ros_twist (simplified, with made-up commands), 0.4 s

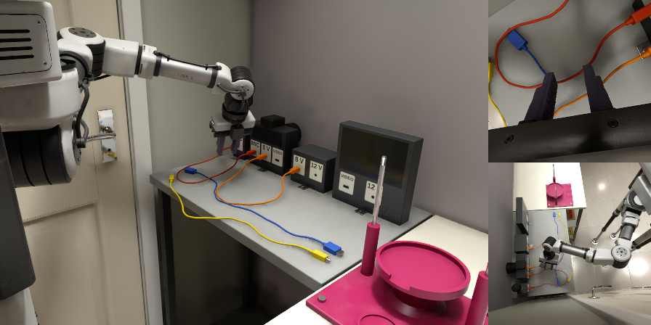R 831 133 89, 23 36 -90, 86 -51 1, 33. Base. Camera 1 -508 443, 77 54 -35, 58 -82 2

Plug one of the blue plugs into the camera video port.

twist: {linear: {x: -0.052, y: 0.132, z: -0.016}, angular: {x: -0.03, y: 0.02, z: 0.98}}
gripper: {position: 0.033}
cmd_vel: {linear: {x: 0.000, y: 0.000}, angular: {z: 0.000}}
